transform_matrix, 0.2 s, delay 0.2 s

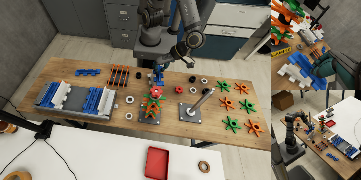R 387 71 130, 1 -7 -100, 15 -99 7, 1, tips 13 33 104, 17 47 105, 3 47 105. Base. Camera 818 16 652, -50 -8 -86, -15 99 0
matrix: 0.989 0.147 0.010 0.387 0.148 -0.987 -0.066 0.071 0.000 0.066 -0.998 0.130; gripper: 0.001; thumb: 0.013 0.033 0.104; index: 0.017 0.047 0.105; middle: 0.003 0.047 0.105
base: 0.000 0.000 0.000

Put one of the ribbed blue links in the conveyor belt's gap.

matrix: 0.993 0.122 0.003 0.388 0.122 -0.990 -0.071 -0.029 -0.006 0.071 -0.997 0.131; gripper: 0.000; thumb: 0.014 0.047 0.099; index: 0.017 0.037 0.102; middle: 0.003 0.042 0.103
